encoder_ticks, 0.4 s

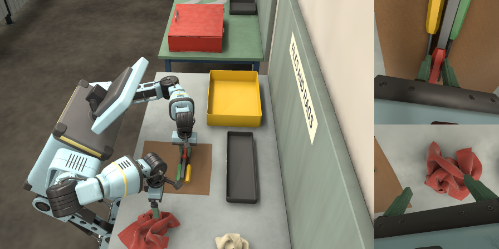R joints 12 129 35 115 126 -81 41, 435 -314 128, 0 0 -100, 0 -100 0, 110. L joints 131 19 -85 95 97 -97 -13, 501 41 40, -1 0 -100, -100 0 1, 23. Torso joints 295. Base. Camera 650 -1172 1276, -8 75 -65, 100 9 -3
2187,3521,2441,3356,3478,1129,2519,110,3537,2260,1081,3128,3157,946,1897,23,295,0,0,2048

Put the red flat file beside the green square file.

2187,3520,2441,3357,3478,1129,2519,110,3526,2262,1075,3132,3146,955,1898,17,295,0,0,2048
